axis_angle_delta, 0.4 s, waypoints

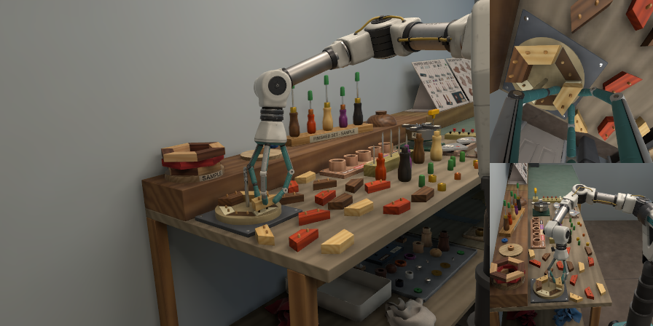R 561 -35 61, 3 16 -99, -99 12 -1, 36, tips 0 -32 199, 16 11 199, -19 11 199. Base. Camera -88 832 403, 62 -75 -22, -78 -62 -7

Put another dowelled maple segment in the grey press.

position: 0.0 0.0 -1.4; rotation: 0.94 -0.24 0.24 0.3; gripper: 2.1; thumb: 0.0 0.9 -0.1; index: -0.1 -0.8 -0.1; middle: -0.1 -0.5 -0.1
base: 0.0 0.0 0.0
